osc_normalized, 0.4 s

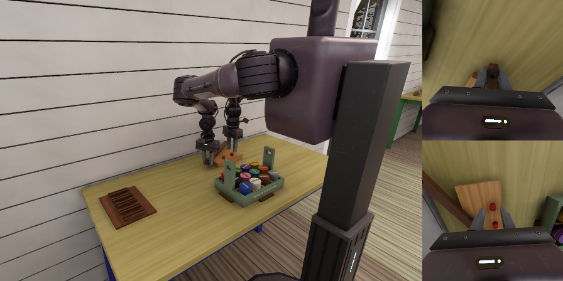R 525 -112 70, 0 0 -100, -100 -1 0, 36. L 526 48 35, 0 0 -100, 86 52 0, 24. Base. Camera -340 669 575, 75 -55 -37, -60 -80 0

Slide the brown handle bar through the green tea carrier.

[0.000, 0.002, 0.012, 0.000, 0.000, 0.000, 0.35, 0.000, 0.002, 0.017, -0.003, -0.009, -0.001, 1.00, 0.000, 0.000, 0.000]
